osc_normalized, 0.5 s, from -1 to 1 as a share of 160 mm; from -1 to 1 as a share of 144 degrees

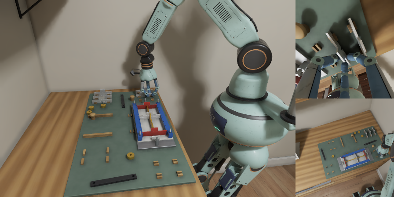R 362 -236 890, -11 0 -99, -86 -51 10, 17, tips 0 -17 146, 14 8 146, -14 8 146. Base. Camera 524 690 1353, -14 -87 -47, -99 15 2

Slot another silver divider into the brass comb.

[0.000, 0.000, 0.000, 0.000, 0.000, 0.000, 0.88, 0.000, 0.045, 0.000, -0.012, -0.009, 0.000, 0.004, 0.001, 0.003, 0.000, 0.000, 0.000]
